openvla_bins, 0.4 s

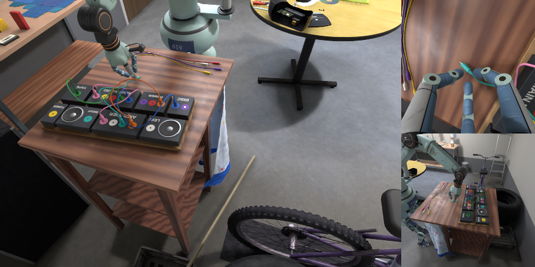R -272 -237 936, 17 41 89, -44 84 -30, 21, tips 0 -18 147, 16 10 147, -16 9 147. Base. Camera 1478, -5 -63 -77

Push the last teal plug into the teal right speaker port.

131 131 137 129 134 134 38 128 128 128 128 128 128 128 128 128 128 128 128
